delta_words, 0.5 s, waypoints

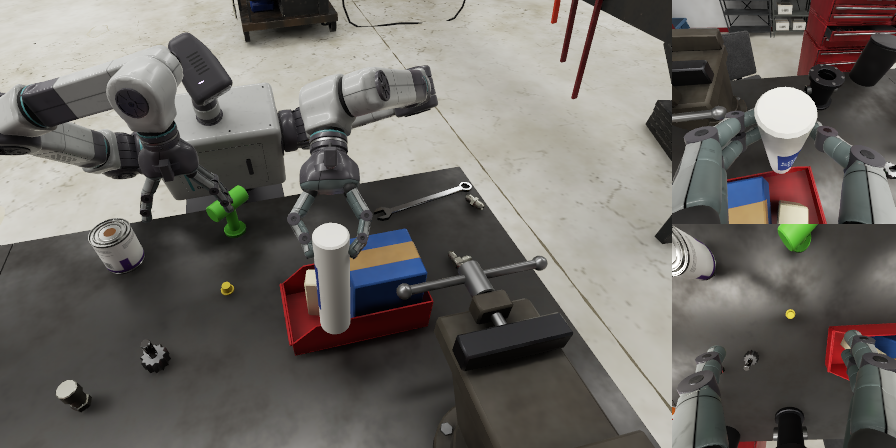R -293 523 570, 0 100 0, 98 0 22, 126, tips 0 -75 146, 12 74 147, -12 74 147. L -22 468 416, 1 53 -85, -100 0 -2, 46, tips 0 33 145, 12 -31 146, -12 -31 146. Camera 1674, -2 71 70, 100 3 0

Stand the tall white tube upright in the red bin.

R right 0 L left 46 down 1 away 42 cw 18 close 14t500478494i500517496m500518496
